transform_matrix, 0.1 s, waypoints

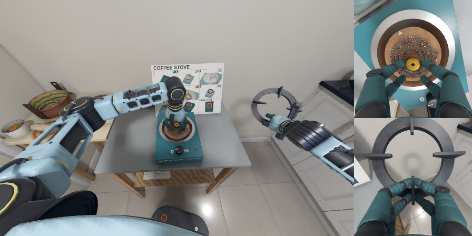R 579 -321 149, 81 -13 -58, -16 -99 0, 0, tips 18 -7 131, 19 7 130, -19 8 130, -19 -7 130. L 473 111 97, 0 0 -100, -13 -99 0, 33, tips 19 24 131, 19 -24 132, -19 -24 131, -19 24 131. Base. Head 14 48. Camera 131 18 560, 65 16 -74, 24 -97 0
right matrix: 0.569 -0.158 0.807 0.579 -0.093 -0.987 -0.128 -0.321 0.817 -0.003 -0.577 0.149; gripper: 0.000; thumb: 0.018 -0.007 0.131; index: 0.019 0.007 0.130; middle: -0.019 0.008 0.130; ring: -0.019 -0.007 0.130
left matrix: 0.991 -0.133 -0.003 0.473 -0.133 -0.991 -0.002 0.111 -0.003 0.002 -1.000 0.097; gripper: 0.033; thumb: 0.019 0.024 0.131; index: 0.019 -0.024 0.132; middle: -0.019 -0.024 0.131; ring: -0.019 0.024 0.131
base: 0.000 0.000 0.000
head: 0.245 0.837

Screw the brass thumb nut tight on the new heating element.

right matrix: 0.566 -0.157 0.809 0.579 -0.093 -0.988 -0.127 -0.321 0.819 -0.003 -0.574 0.150; thumb: 0.019 0.023 0.109; index: 0.019 -0.035 0.089; middle: -0.019 -0.035 0.089; ring: -0.019 0.036 0.088
left matrix: 0.975 0.223 -0.003 0.473 0.223 -0.975 -0.002 0.104 -0.004 0.001 -1.000 0.097; gripper: 0.034; thumb: 0.019 0.026 0.131; ring: -0.019 0.023 0.131
head: 0.234 0.827
